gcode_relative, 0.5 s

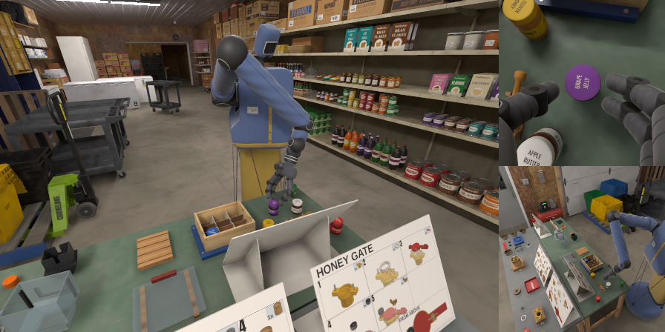R 636 60 880, 33 -34 -88, -82 -56 -9, 51, tips 0 -38 176, 15 36 178, -15 36 178. Base. Camera 1524 -39 1485, -90 -3 -44, -2 100 -2

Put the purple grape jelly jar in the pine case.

G91 G1 X-0.2 Y0.7 Z-16.6 A0.0 B0.2 C-0.1 S51.2
